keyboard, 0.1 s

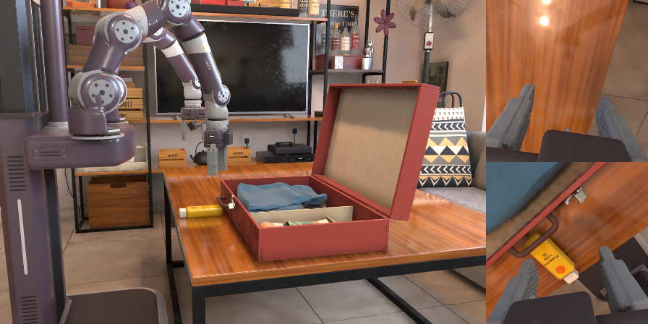R -78 251 1242, 0 100 0, -29 0 -96, 69. L -201 206 1673, 0 100 -1, -98 0 -22, 70. Base. Camera 423, 0 18 98, 100 0 0

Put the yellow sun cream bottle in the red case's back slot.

R> a9 f7 w7 q4 z2
